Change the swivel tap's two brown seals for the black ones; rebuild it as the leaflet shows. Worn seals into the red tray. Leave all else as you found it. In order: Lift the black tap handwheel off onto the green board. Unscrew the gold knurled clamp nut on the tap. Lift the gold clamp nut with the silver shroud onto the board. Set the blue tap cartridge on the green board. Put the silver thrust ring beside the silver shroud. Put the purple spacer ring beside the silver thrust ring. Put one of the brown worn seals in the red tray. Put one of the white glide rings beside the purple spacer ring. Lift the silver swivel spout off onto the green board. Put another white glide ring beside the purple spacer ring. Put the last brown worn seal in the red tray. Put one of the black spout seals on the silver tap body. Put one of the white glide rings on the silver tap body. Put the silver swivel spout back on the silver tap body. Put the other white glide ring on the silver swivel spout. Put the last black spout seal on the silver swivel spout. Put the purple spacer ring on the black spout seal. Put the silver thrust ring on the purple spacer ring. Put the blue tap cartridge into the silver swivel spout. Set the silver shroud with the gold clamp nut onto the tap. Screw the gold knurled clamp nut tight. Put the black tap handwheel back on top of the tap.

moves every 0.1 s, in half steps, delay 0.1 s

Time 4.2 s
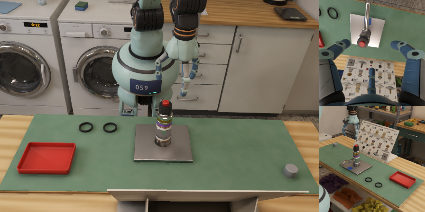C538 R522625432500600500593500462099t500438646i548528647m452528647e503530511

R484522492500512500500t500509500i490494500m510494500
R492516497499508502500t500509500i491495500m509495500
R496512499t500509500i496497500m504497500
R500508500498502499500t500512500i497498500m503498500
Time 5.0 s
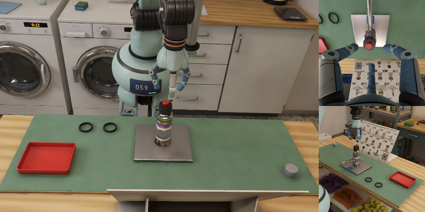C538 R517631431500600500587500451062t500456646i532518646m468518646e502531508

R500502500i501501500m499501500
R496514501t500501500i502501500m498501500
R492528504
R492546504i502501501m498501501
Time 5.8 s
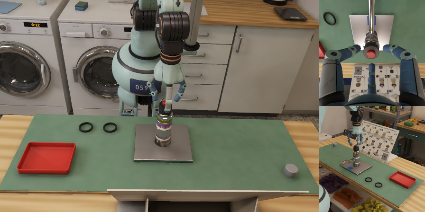C538 R515644431500600500587500451060t500462646i533519647m467519647e502534503

R502522501
hold
R499502502
hold
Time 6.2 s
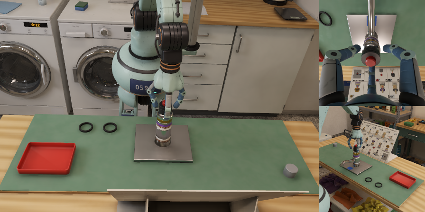C538 R515650431500600500587500451060t500462646i533519647m467519647e503535501

R500500500
Rt500504500i495497500m505497500
hold
Rt500504500
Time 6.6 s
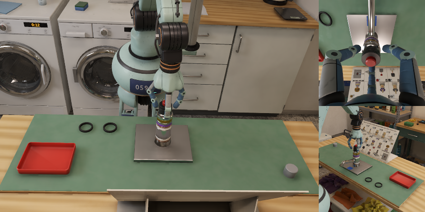C538 R515650431500600500587500451056t500464646i531518647m469518647e503535501

Rt500504501i495497500m505497500
Rt500504500i495497500m505497500
Rt500505500i495497500m505497500
Rt500506500i495497500m505497500
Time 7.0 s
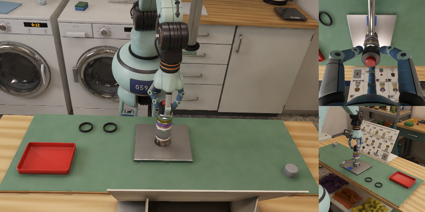C538 R515650431500600500587500451044t500468647i525515647m475515647e503535501

Rt500501500i495497500m505497500
Rt500504499i494497498m506497498
Rt500511495i486492493m514492493
Rt500518493i479488489m521488489
Rt500518492i479487488m522487488
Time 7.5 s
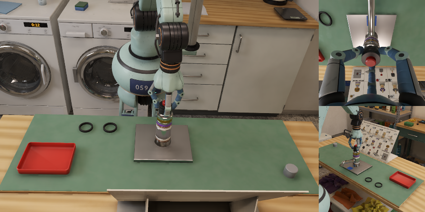C538 R515650431500600500587500451038t500470646i522513647m478513647e503535501

Rm521487489
Rt500517493
Ri480487489
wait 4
R498498499
hold
hold
R498494499
R500488500
R500484500m520486489
R498474499
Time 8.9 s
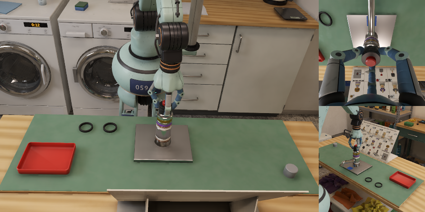C538 R515649431500600500587500450037t500471646i522513646m478513646e503535501

R499466502
R504458501
R519468506
R540488513
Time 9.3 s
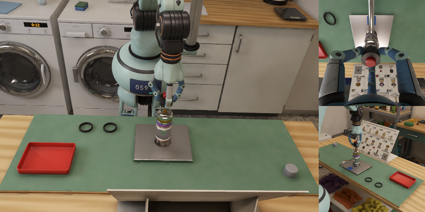C538 R516641431500600500587500451037t500471646i522513646m478513646e502533505

R562514516
R575536521
R581548523
R581554523i481486489
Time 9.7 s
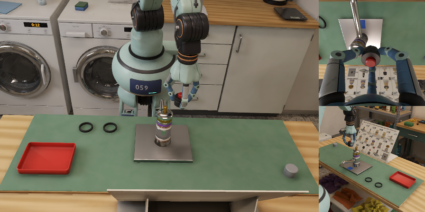C538 R530646436500600500587500451037t500471646i522513646m478513646e506533505

R583556523
R583556523
R580554525
R580554525
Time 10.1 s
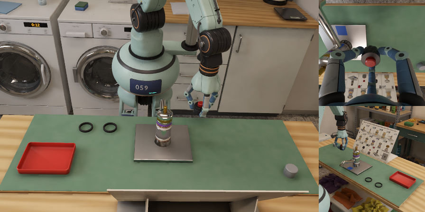C538 R548658441499600500587501451037t500470646i522512646m478513646e515538499

R581554523
R581558523
R577560522m519485489
R571562520
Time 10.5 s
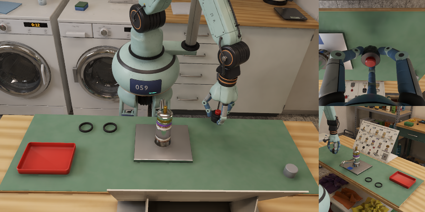C538 R566671446499600500587501450037t500470646i522512646m478513646e526545494

R556560516
R537554510
R519544506
R506532502
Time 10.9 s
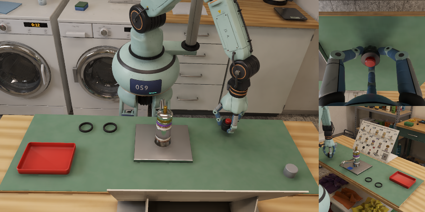C538 R577683449500600501587501450037t500470646i522512646m478512646e537554490

R500518500
R500510500
R500506500
hold
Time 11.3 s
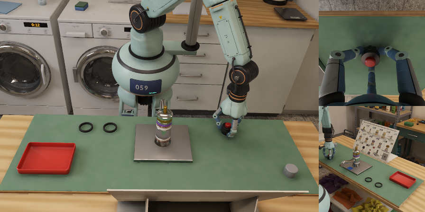C538 R577687449500600500587500450037t500470646i522512646m478512646e539557488

hold
Ri482487490
Rt500514495i486490493m515489492
Rt500505499i495496498m505496498
Rt500499500i501500500m499500500
Rt500497500i503502500m497502500
Rt500495500i504502500m496502500
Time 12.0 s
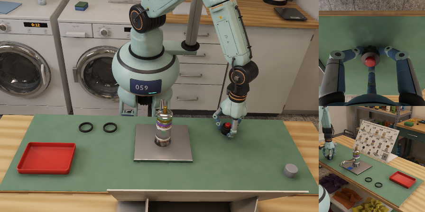C538 R577687449500600500587500450040t500469647i523513646m477513646e539557488

Rt500491500i510506500m490506500
Rt500494500
Rt500498500i506504500m494504500
hold
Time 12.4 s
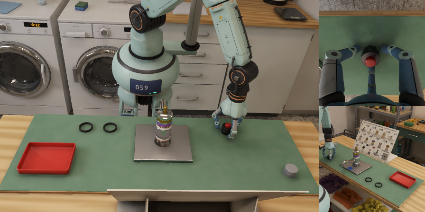C538 R577687449500600500587500450058t500461647i531518646m469517647e539557488

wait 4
Rm500501500
hold
hold
R500486500
R500468500
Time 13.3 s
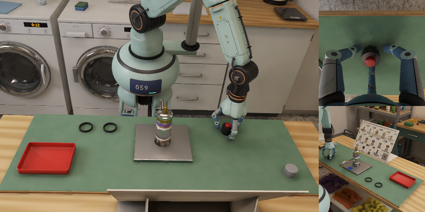C538 R577687449500600500587500450060t500462647i533519646m467519646e539557488

R499450502
R497436501500502500500
R491430497499516502500
R479434493499528502500
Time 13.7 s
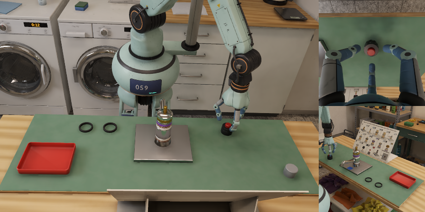C538 R577675449500600500586500449060t500462647i533519646m467519646e535551492

R463440490500534500500
R452448486500538500500
R444458484500538500500
R441462482502538501500
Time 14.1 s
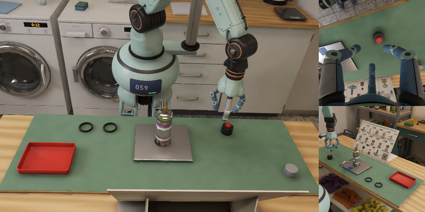C538 R568662446500600500569499428060t500462647i533519646m467519646e527543497

R438466483502536501500
R438468483499536502500
R438470483499536502500
R437470481500536500500
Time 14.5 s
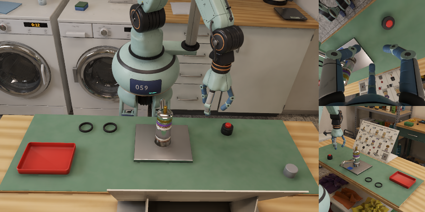C538 R554655443500600500546500411060t500462647i533519646m467519646e518538500

R437470481500538500500
R436472483499538502500
R436470483499536502500
R437470481501536503500
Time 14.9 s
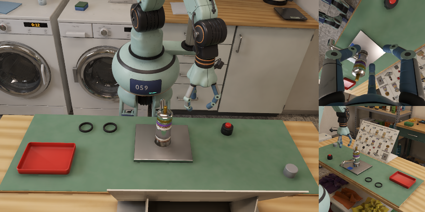C538 R540648439500600500519500402060t500462647i533519646m467519646e511535503

R437470481502536501500
R437472481500536500500
R434474482499538502500
R434482482499536502500
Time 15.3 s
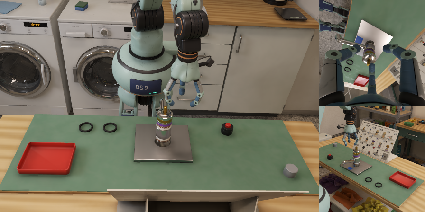C538 R526642435501600500491500400060t500462647i533519646m467519646e506533506

R444500484499532502500
R456518487499528502500
R477542492499518502500
R492560497500508500500
